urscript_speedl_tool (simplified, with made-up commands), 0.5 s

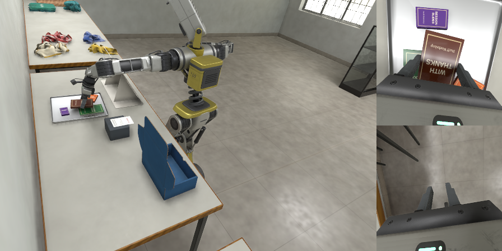R 48 747 1816, -22 93 30, 81 0 59, 32. L -551 846 1288, -32 94 -11, -33 0 94, 86. Base. Camera 892, 8 58 81, 99 -14 0

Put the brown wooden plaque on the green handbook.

right: speedl(in_tool([0.000, 0.000, 0.000, 0.00, 0.00, 0.00]), a=5)
right: rq_move(181)
left: speedl(in_tool([-0.095, -0.068, 0.002, 0.09, 0.01, -0.24]), a=5)
left: rq_move(66)
set_base([0.000, 0.000, 0.000])
